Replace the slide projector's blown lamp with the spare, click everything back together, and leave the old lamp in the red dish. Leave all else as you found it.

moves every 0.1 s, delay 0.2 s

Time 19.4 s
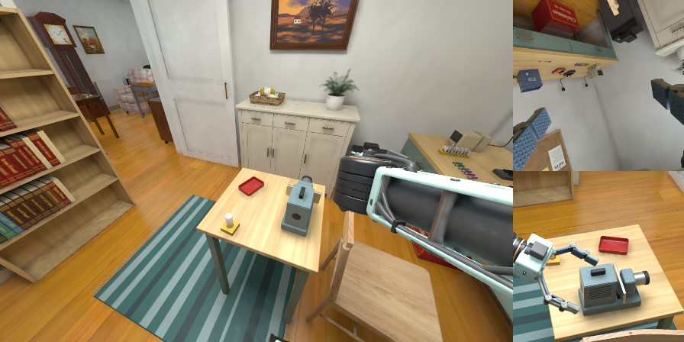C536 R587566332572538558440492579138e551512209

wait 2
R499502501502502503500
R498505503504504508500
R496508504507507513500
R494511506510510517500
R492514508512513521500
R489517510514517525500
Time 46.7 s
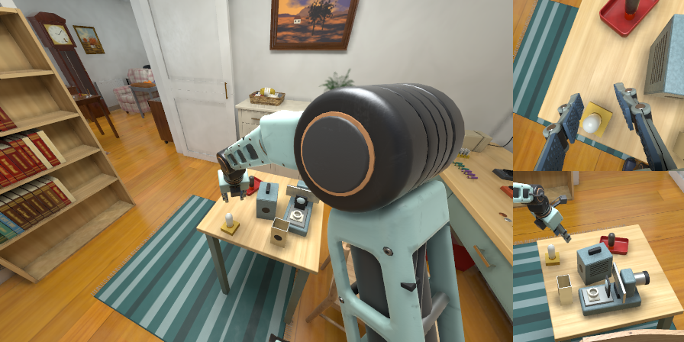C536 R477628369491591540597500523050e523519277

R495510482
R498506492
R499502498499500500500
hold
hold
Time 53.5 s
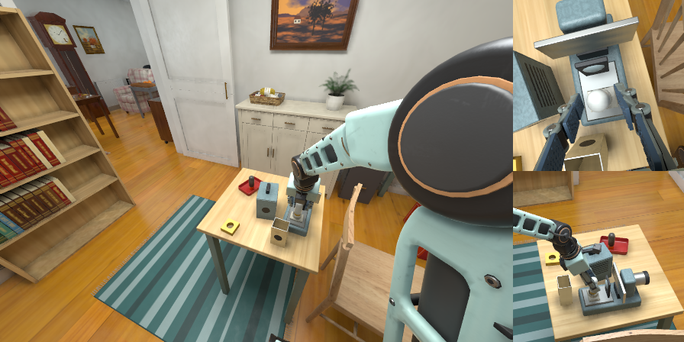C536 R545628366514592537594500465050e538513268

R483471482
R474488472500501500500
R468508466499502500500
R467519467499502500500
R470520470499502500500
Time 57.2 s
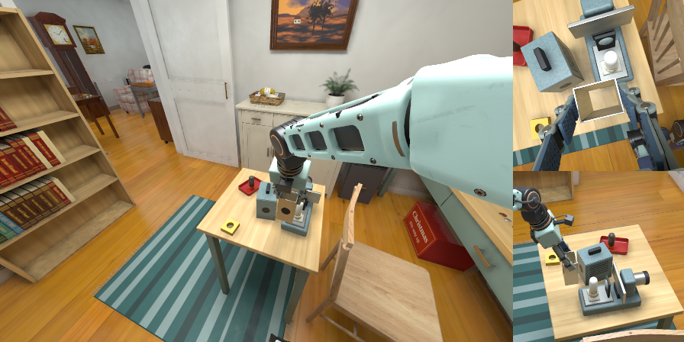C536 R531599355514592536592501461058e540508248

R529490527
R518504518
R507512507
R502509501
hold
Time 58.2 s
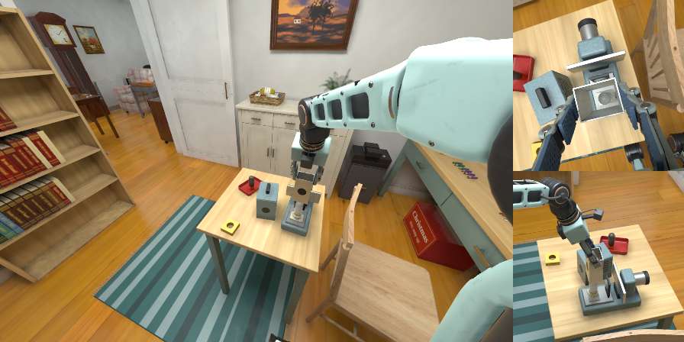C536 R545596367515592536592501461058e540509257

R500532500
R500535500
R500533500
R500528499
R500521499
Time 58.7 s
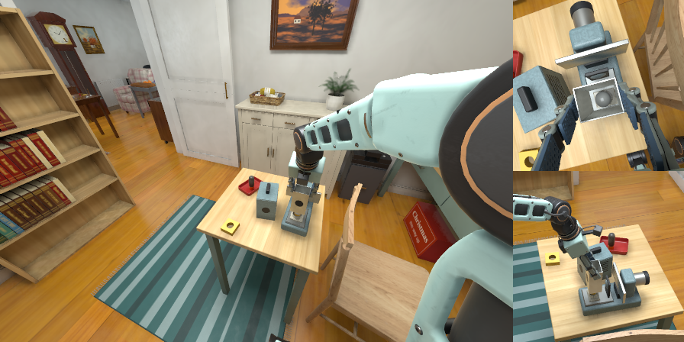C536 R545614367515592536592500460058e539511263

R500516499
R500512500
R500509500
R500508500
R500504500
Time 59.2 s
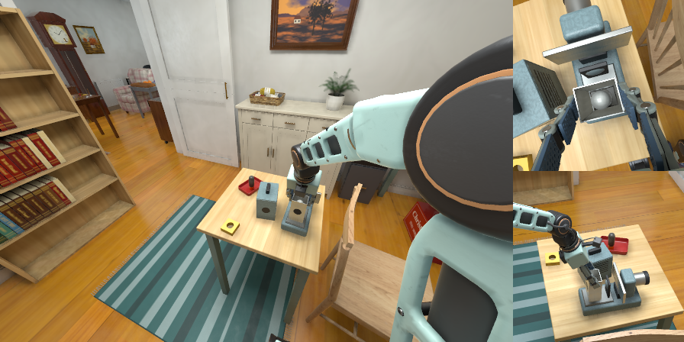C536 R545623367515592536592501460058e538512267

hold
hold
R500501500500500500521
hold
hold
hold
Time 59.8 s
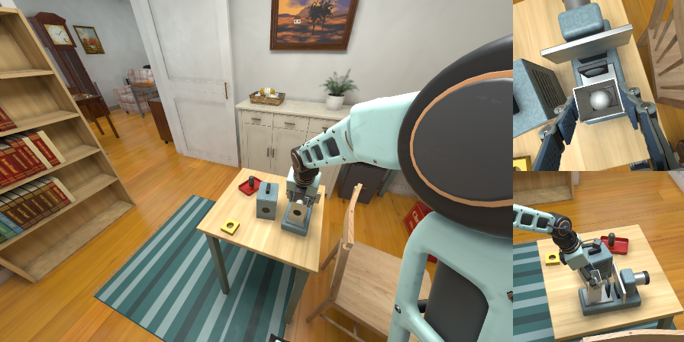C536 R545624367515592536592501460060e538513267

hold
R500499500
hold
hold
hold
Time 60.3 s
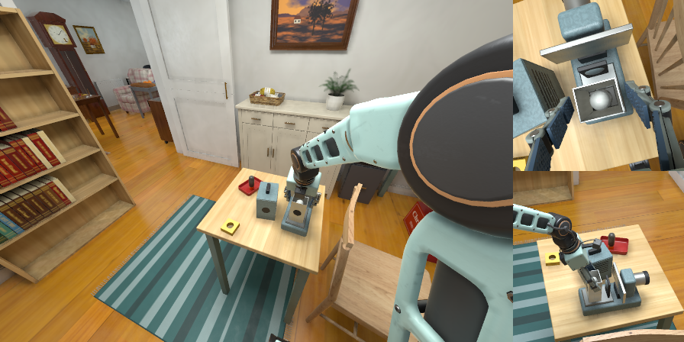C536 R545624367515592536592501460079e538513267

R500491500
R499480500
R496467503500499500500
R490462507500498500461
R478469514500496500500
R466482520500493500500
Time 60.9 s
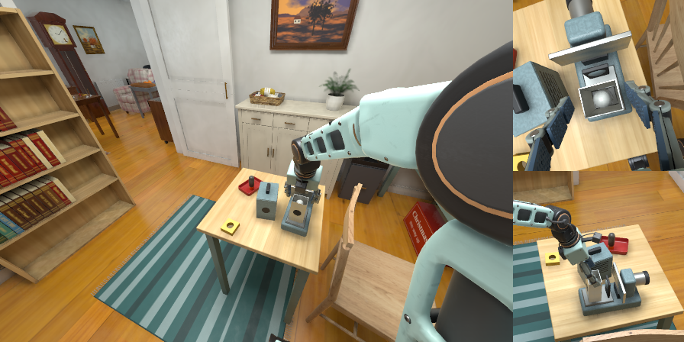C536 R543613368515592537592501461079e539511262

R460500524500492499500
R458512525500491500500
R462518523500492500500
R466518521500493500500e484512524
R475514515501495500500
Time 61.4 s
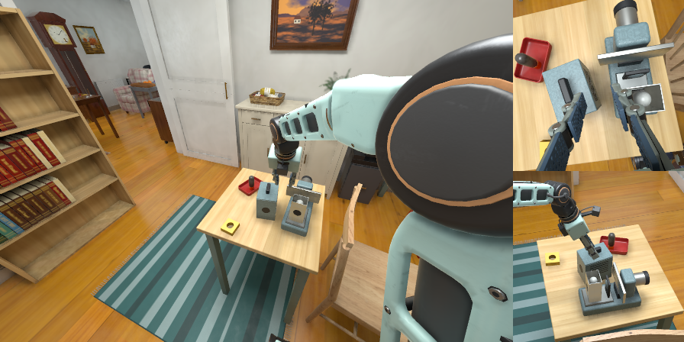C536 R524610379510592538597500474040e533516274

R483509510501496501500
R492504505
hold
R500500499500500500500
hold
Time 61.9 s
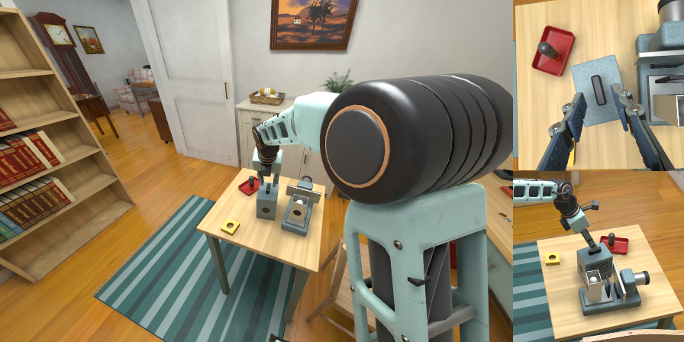C536 R514615385507592538598500481040e529519279

R501501501
R502508506
R502515511
R501520509
R501518504500500500468
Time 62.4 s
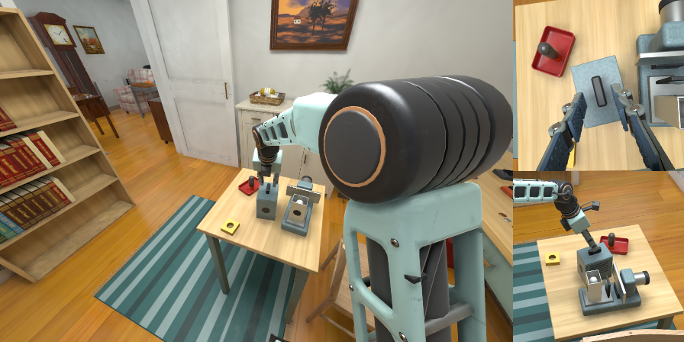C536 R514618387507592538598500481040e529521282

R501512500
R500507500
hold
hold
R500492500
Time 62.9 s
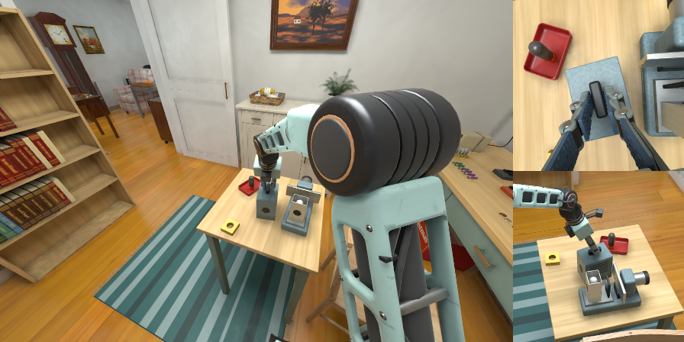C536 R515624389507592538598500481016e528522285

R500481500
R500465501
R500454500
R500448500
R501447500501500500500
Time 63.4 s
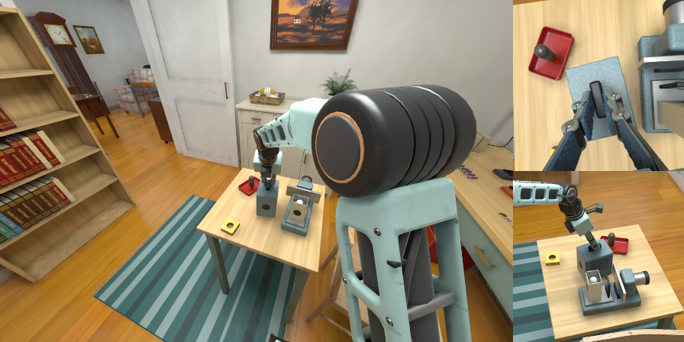C536 R515614389507592538598500481015e530520281

R505449498501501500500
R510451494501502500500
R521458488501504500500
R530467483500506500500
R538479478500508500500
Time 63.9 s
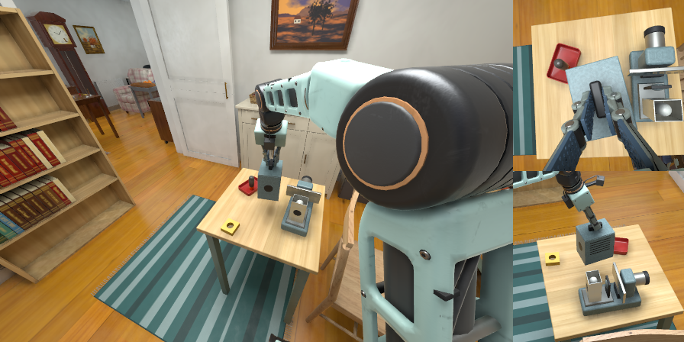C536 R518587386508592538598500479015e533515273

R542491475500508500500
R541498476500508499500
R537501478499508499500
R527502483499506500500
R519501489500504500500
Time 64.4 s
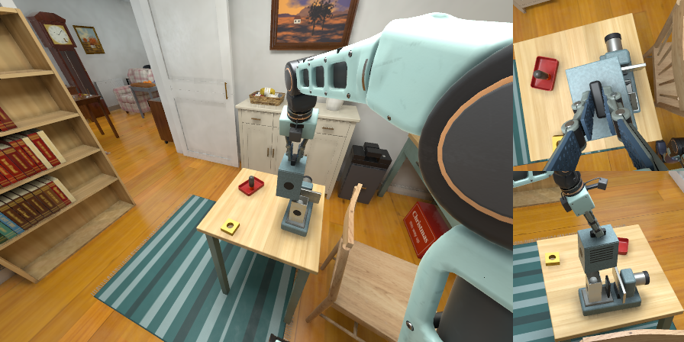C536 R539580374514592537594500465015e539510260

R508500495
R502500498
hold
hold
R499508501
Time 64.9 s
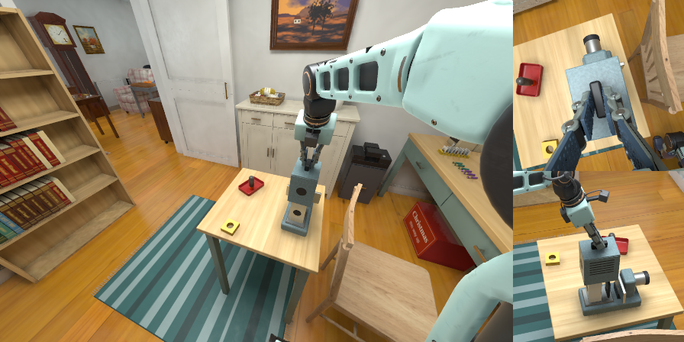C536 R546580370515592536592500461015e540510257

R499519501499500500500
R500532500
R500540500
R500545499
R500542499
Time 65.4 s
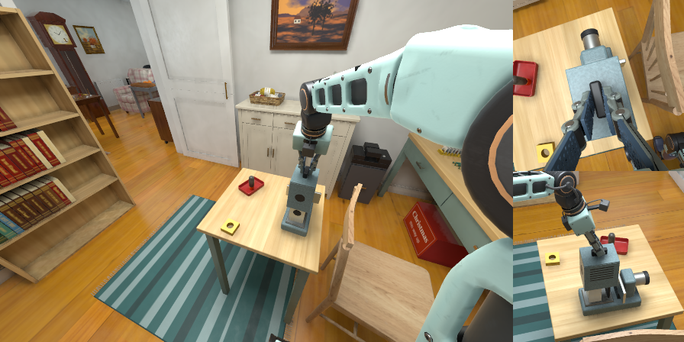C536 R546594370515592535592500461015e540510260

R500534499
R500525499
R500518499
R500514499
R500512499
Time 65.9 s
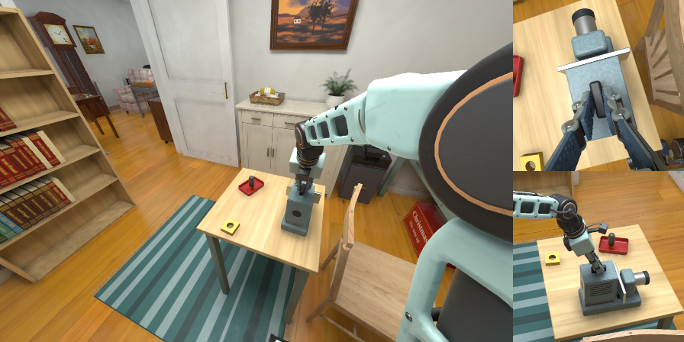C536 R546611370515592535592500461015e539512265

R500512500
R500516500499500501500
R499520500
R499521500
hold
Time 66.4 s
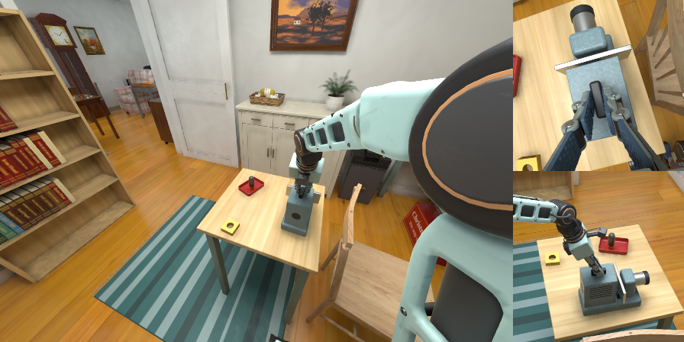C536 R546613371515592537592501461015e539512267

hold
R500508500
R500498499
R500496499
hold
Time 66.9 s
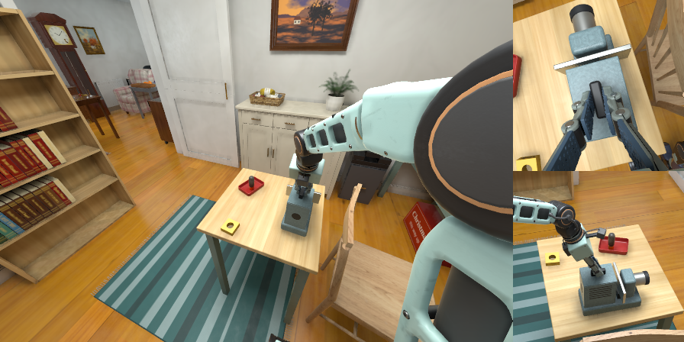C536 R546613370515592536592500461015e539512264

hold
R500497499500500500525
hold
hold
R500501500499500500500
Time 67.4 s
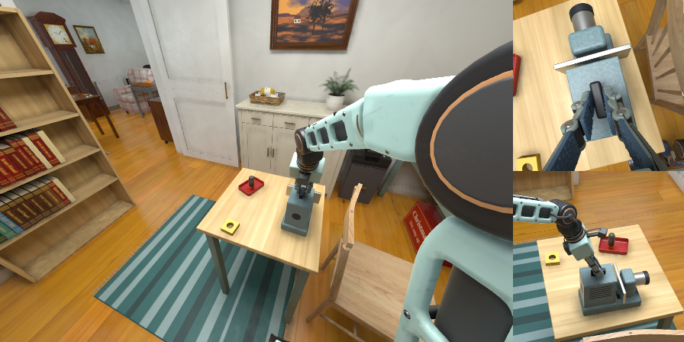C536 R546612370515592536592500461025e539512265

hold
hold
R500496500
R500489500
R499478498500500500540
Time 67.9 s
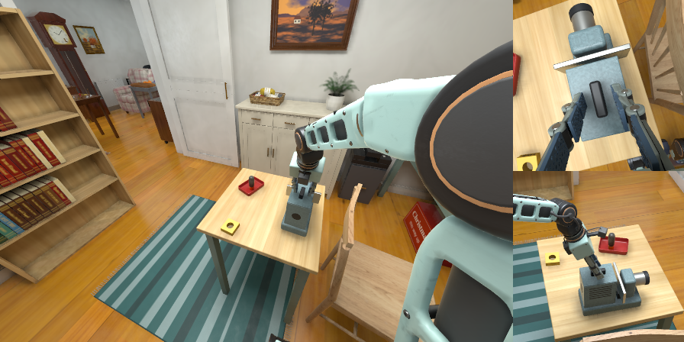C536 R546612370515592535592500461040e539512265

R498469496500500500540
R495465489500500500540
R491465481500500500540
R490467475500500500540
R490473475499500500540
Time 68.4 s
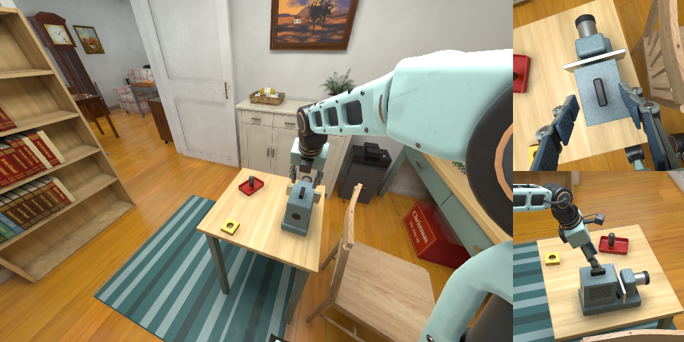C536 R544596365515592536592501461077e540509255

R491480480499500500540
R494486486500500500533
R497492492
R499497497
hold
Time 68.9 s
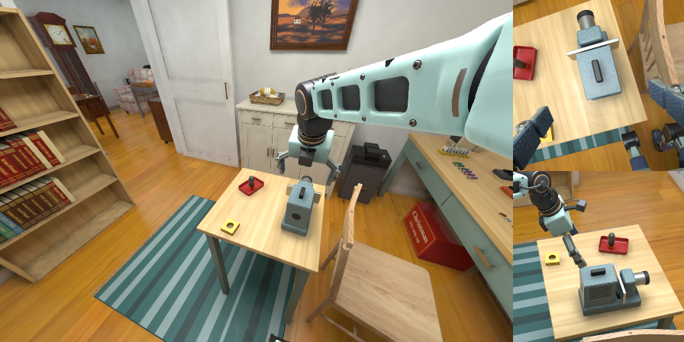C536 R540585355515592536592501461138e542508244

hold
hold
hold
hold
hold
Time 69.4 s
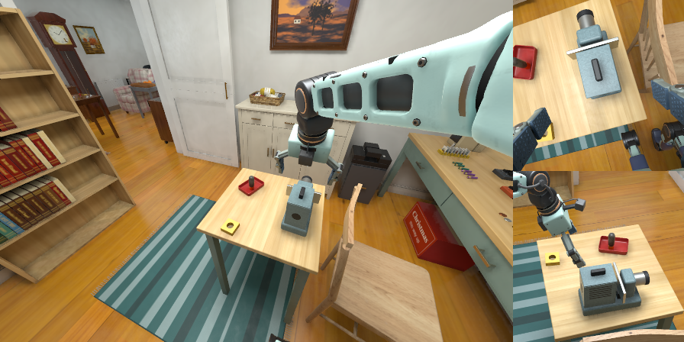C536 R540585355515592536592501461138e542508244

hold
hold
hold
hold
hold
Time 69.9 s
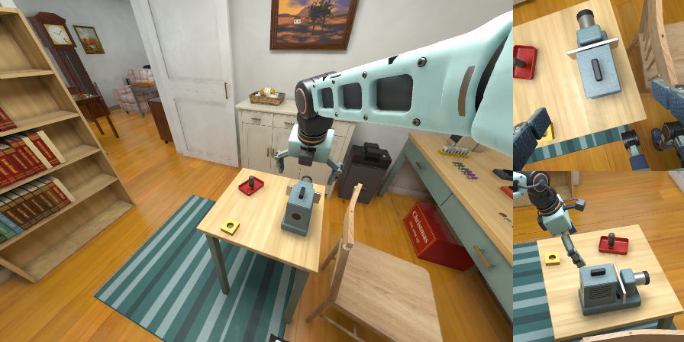C536 R540585355515592536592501461138e542508244

done
